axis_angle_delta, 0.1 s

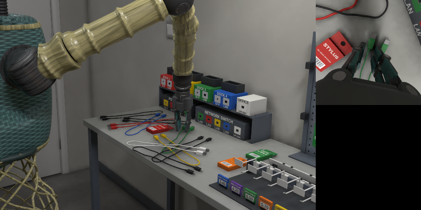R 731 -185 825, 11 9 -99, 61 -80 -1, 26. Base. Camera -366 -1544 1413, 56 79 -27, 82 -58 0

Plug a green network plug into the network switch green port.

position: 0.0 0.1 -0.1; rotation: -0.82 0.57 0.04 0.2; gripper: 0.0
base: 0.0 0.0 0.0
